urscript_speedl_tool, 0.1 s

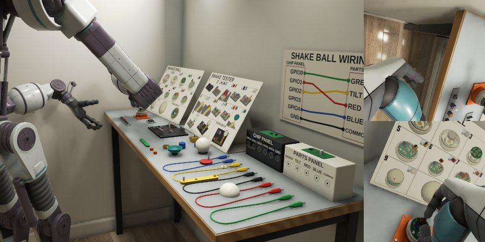R -220 369 1855, 3 100 7, 95 -4 30, 6, tips 24 39 133, 26 77 135, 9 54 93. L -451 392 1791, 94 10 -33, 2 -97 -26, 119, tips 22 14 152, 30 -130 154, 6 -130 154. Base. Camera 424, 0 23 97, 100 0 0

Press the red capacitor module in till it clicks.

speedl(in_tool([0.000, -0.007, 0.026, -0.04, 0.00, -0.03]), a=5) # right
rq_move(241) # right
set_thumb([0.000, 0.000, 0.000]) # right
set_index([0.000, 0.000, 0.000]) # right
set_middle([0.000, 0.000, 0.000]) # right
speedl(in_tool([0.000, 0.000, 0.000, 0.00, 0.00, 0.00]), a=5) # left
rq_move(0) # left
set_thumb([0.000, 0.000, 0.000]) # left
set_index([0.000, 0.000, 0.000]) # left
set_middle([0.000, 0.000, 0.000]) # left
set_base([0.000, 0.000, 0.00])
